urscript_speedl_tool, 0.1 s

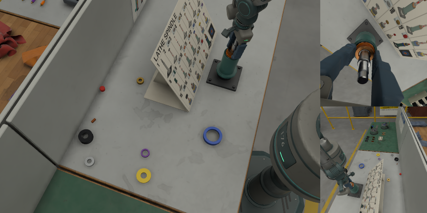R 300 926 765, -4 99 11, -23 -11 97, 45. Base. Camera 1116, 0 89 46, 100 -1 0

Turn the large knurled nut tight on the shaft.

speedl(in_tool([-0.040, -0.001, 0.001, 0.00, -0.21, 1.70]), a=5)
rq_move(153)
set_base([0.000, 0.000, 0.00])
